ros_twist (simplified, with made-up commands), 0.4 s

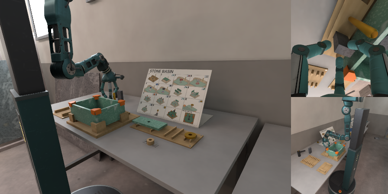R 314 90 116, -10 -5 -99, -99 -7 10, 40, tips 0 -28 153, 25 14 152, -24 14 153. Base. Camera -208 -868 383, 63 73 -26, 74 -66 -7

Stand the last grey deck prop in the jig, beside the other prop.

twist: {linear: {x: 0.065, y: 0.094, z: 0.026}, angular: {x: -0.08, y: -0.10, z: -0.97}}
gripper: {position: 0.041}
thumb: {thumb_x: 0.000, thumb_y: 0.000, thumb_z: 0.000}
index: {index_x: 0.000, index_y: 0.000, index_z: 0.000}
middle: {middle_x: 0.000, middle_y: 0.000, middle_z: 0.000}
cmd_vel: {linear: {x: 0.000, y: 0.000}, angular: {z: 0.000}}
